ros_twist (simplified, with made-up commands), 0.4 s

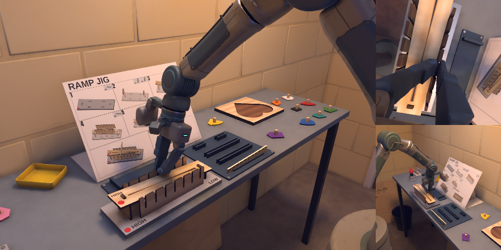R 598 100 54, 5 29 -96, 99 -15 1, 5. Camera 116 582 505, 57 -71 -42, -78 -63 1

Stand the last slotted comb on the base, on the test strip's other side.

twist: {linear: {x: 0.000, y: -0.002, z: 0.000}, angular: {x: 0.00, y: 0.00, z: 0.00}}
gripper: {position: 0.020}
